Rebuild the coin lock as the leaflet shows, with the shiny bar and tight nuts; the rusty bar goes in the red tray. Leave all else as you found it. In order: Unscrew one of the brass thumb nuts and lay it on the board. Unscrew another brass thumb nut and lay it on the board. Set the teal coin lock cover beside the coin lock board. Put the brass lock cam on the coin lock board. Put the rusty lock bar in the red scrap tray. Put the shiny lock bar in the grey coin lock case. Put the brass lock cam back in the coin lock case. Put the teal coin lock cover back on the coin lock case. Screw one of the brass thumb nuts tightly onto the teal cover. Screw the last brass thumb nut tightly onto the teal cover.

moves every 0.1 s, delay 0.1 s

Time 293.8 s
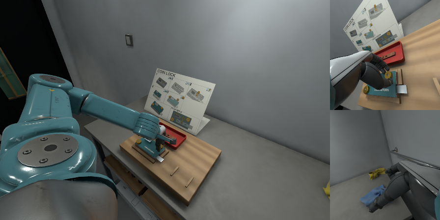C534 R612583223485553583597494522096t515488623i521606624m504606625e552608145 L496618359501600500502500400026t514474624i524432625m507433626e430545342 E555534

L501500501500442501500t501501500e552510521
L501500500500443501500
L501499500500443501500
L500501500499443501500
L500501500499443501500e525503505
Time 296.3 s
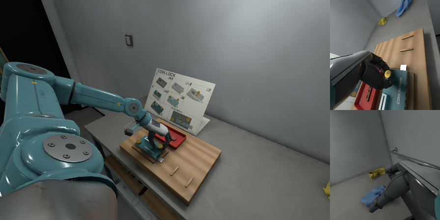C534 R612583223484553583597494522096t515488623i521606624m504606625e551608145 L495618360499600501401499486028t515475624i524431625m507431625e416532332 E555534

hold
hold
hold
Lt500497501i500504500m500504500
Lt500496500i500505500m500505500
L500500500500501500500t500496500m500505500
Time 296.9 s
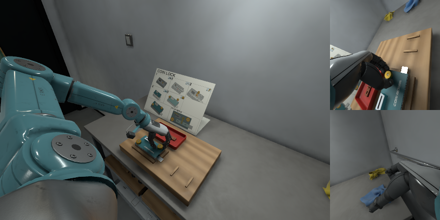C534 R612583223484553583597494522096t515488623i521606624m504606625e552608145 L495618360500600500402500482026t515474624i524433626m507433625e416531332 E555534

L500500500500503500500t500497499m500501499
L500501500500511501500t500491498i499504498m500503498
L499501500500521501500t501485495i499508497m499507497
L499501501500534500500t501482494i498510497m499509497
L500500501500544500500
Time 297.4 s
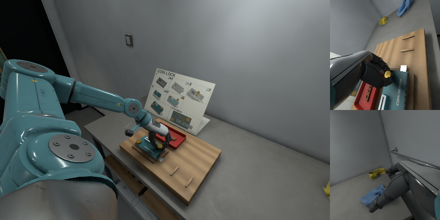C534 R612583223484553583597494522096t515488623i521606624m504606625e552608145 L495618360499600500400499504017t516468623i524435625m506436625e418535334 E555534

L501500500500551500500i498511497
L501500500500555500500
L501500501500557500500
L500500501500557500500
L500500500500557501500e541519516
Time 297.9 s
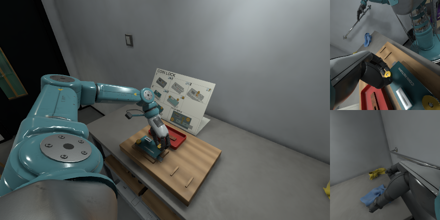C534 R612583223485553583597494522096t515488623i521606624m504606625e552608145 L496618360501600500445501584017t516468623i523436625m506437625e434548344 E555534

L501500500501557501500
L501500500501558501500
L500500500501558501500e534506508
L500500500501557501500
L500500500501557501500
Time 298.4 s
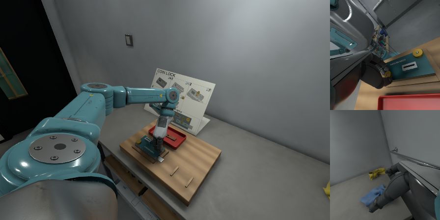C534 R612583223485553583597494522096t515488623i521606624m504606625e551608145 L496618360501600499544500590017t515468623i523437625m506437625e452553349 E555534

L500500500501557500500
L500500500501557500500e507493502
L500500500501557500500t501484495i499509497
L500500500500557500500
L500500499500557500500
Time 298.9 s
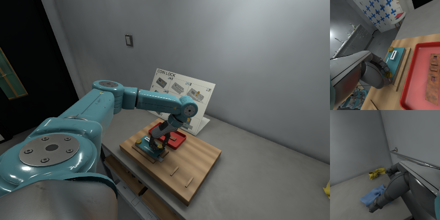C534 R612583224485553583597494522096t515488623i521606624m504606625e551608145 L496618360500600500600500507017t515469624i524437625m506437625e455552350 E555534

L500500499500556500500
L500500499500556500500
L499500500500557500500
L499500499500557500500
L499500500500556500500
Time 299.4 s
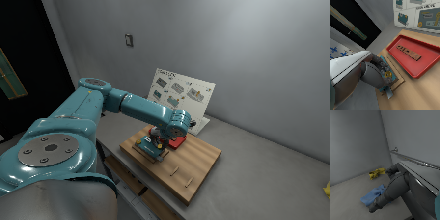C534 R612583224484553583597494522096t515488623i521606624m504606625e551608145 L496618360500600500557500418017t515469624i524437625m506437625e440548346 E555534

L499500500500557500500
L499500500500557500500
L499500500500557499500
L499500500499556499500e460484470
L499500500500540499500
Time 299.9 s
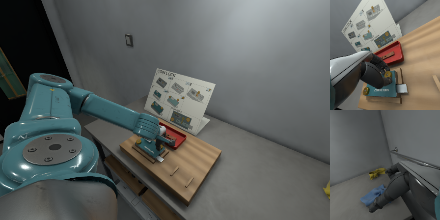C534 R612583223484553583597494522096t515488623i521606624m504606625e552608145 L496618359499600500458500409017t515468624i524437625m506437625e417540333 E555534

L500500501500518499500
hold
hold
hold
hold
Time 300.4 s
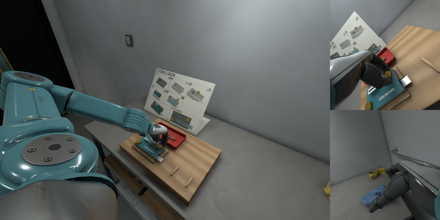C534 R612583223485553583597493522096t515488623i521606624m504606625e552608145 L496618359500600500436500423017t515468624i524437625m506437625e414539331 E555534

hold
L501499501
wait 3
Lt500490497i499506498m500504498
L500499500500497500500t500498500i500501500m500501500
L500499500500489500500t500501500i500499500m500499500
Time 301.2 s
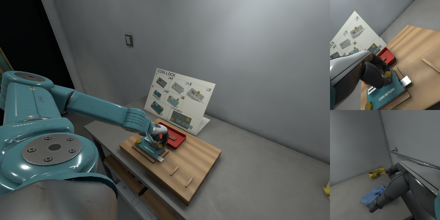C534 R612583223485553583597494522096t515488623i521606624m504606625e552608145 L496618360500600500437500422017t515469624i524437625m506437625e414539331 E555534

L500499500500478500500t500501500i500498500m500499500
L500499500500463500500t500501500i500498500m500498500
L501500500500451500500t500502500i500497500m500497500
L501500500500444500500t501502500
L501500500500443501500i500499500
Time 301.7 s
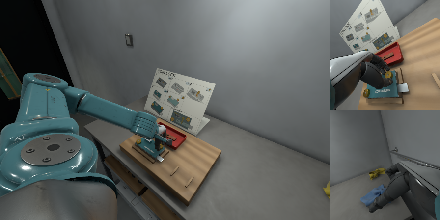C534 R612583223485553583597493522096t515488623i521606624m504606625e552608145 L496618360501600500492500400023t514472624i524433625m506434625e427545341 E555534

L501500500500443501500t501502500i500499500m500499500
L501500500500443501500t500502500m501499500e549510518
L500500500500442501500m501499500
L501499501500442501500i500499500
L500500500499443501500t500501500m500499500
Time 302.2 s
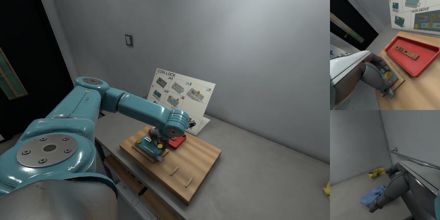C534 R612583223485553583597494522096t515488623i521606624m504606625e552608145 L496618360501600501582499443027t515474624i524432625m506432625e449550349 E555534

L500500500499443501500e523500504
L500501500499443501500
L501500501500443500500
L500500501500444500500
L499500501500444500500
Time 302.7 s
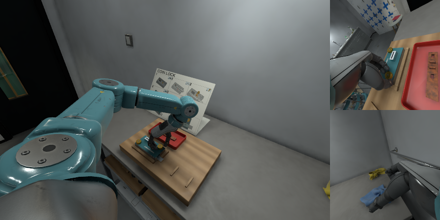C534 R612583223485553583597494522096t515488623i521606624m504606625e551608145 L496618360500600500591500542029t515475624i524431625m506431625e456551350 E555534

L499500501500443500500
L499500501500443500500
L499500500500444500500
L499500500500444500500
L498500500500443500500
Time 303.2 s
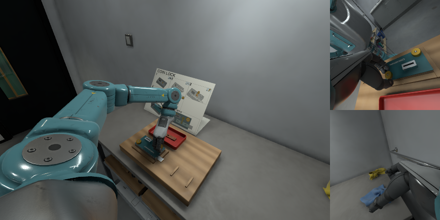C534 R612583223484553583597494522096t515488623i521606624m504606625e552608145 L496618360500600500510500599029t515475624i524431625m506431625e445551348 E555534

L498500500500443500500
L499500500500443499500
L499500499501444499500
L499500498501444500500
L499500498500445499500
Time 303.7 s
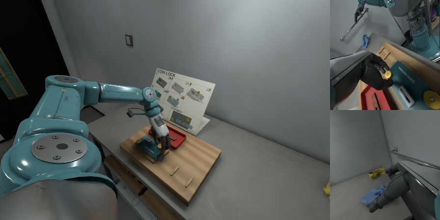C534 R612583223484553583597494522096t515488623i521606624m504606625e552608145 L496618361499600500420499559029t515475624i524431625m506431625e424542339 E555534

L499500498500454499500
L499500498500464499500
L500501499501470499500
L501500499501474499500e498482496
L501499498500485499500
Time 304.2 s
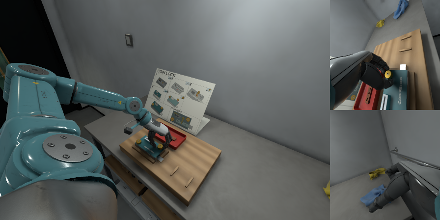C534 R612583223484553583597494522096t515488623i521606624m504606625e551608145 L495618361499600500400500490029t515475624i524431625m506431625e417532333 E555534

hold
hold
Lm500501500
Lt500496500i500504500m500505500
L500501500500501500500
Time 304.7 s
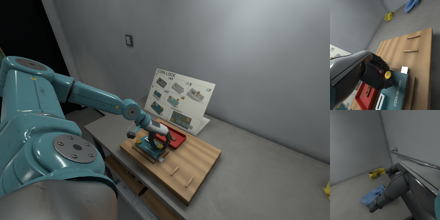C534 R612583224484553583597494522096t515488623i521606624m504606625e551608145 L496618360500600500402500482027t515474624i524432625m506433625e417531333 E555534

L500501500500503500500i500504500m500504500
L500501500500511501500t500501500i499500500m500501500
L499501500500521501500t500495499i499502500m500502499
L499500500500534500500t501489497i499505499m500505498
L500500500500544500500t501485496i499508498m500507497
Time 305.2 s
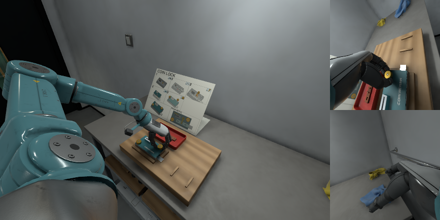C534 R612583224484553583597494522096t515488623i521606624m504606625e551608145 L495619360499600500401499511019t516469623i524434625m506436625e418535334 E555534

L501500500500551500500t501486495i499509497m500508497
L501500500500555500500t501485495
L501499500500557500500
L501499500500558500500t501483495i499510498m499509497
L501500500500557501500
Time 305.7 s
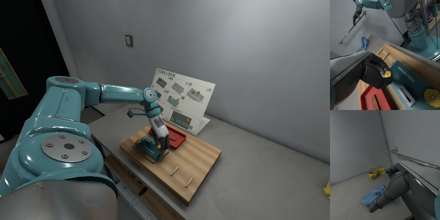C534 R612583223485553583597494522096t515488623i521606624m504606625e551608145 L496618360501600500454501589017t516468623i524436625m506437625e434549344 E555534

L500500500501557501500e543514515
L500500500501557501500
L500500501501557501500t501486496i499507498m500506498
L500500501501557501500t500490497i499506498m501505498
L500500500501558501500t500492498i499504498m501504498
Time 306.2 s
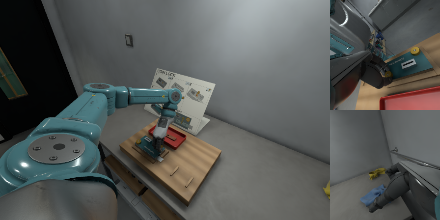C534 R612583224485553583597494522096t515488623i521606624m504606625e551608145 L496618360501600499553500585017t516469624i524436626m506438625e452554349 E555534

L501500500501557500500t500494499i499503499m501503499e514496503
L500500500501557500500e508488503
L500500500501557500500t500492498i499505499m500504499
L500500500500557500500e494492500
L500500500500556500500t500494498i499504499
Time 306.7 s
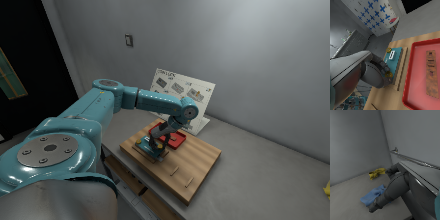C534 R612583224485553583597493522096t515488623i521606624m504606625e551608145 L496618360500600500600500496018t515469624i524436625m507437625e455551350 E555534

L500500500500556500500t500496499i499503499m500503499
L500500500500556500500t501497499i499502499
L500500500500557500500t501495499
L500500500500557500500t501493498i500504499m500504498
L500500500500557500500t501489497i500506499m500505498
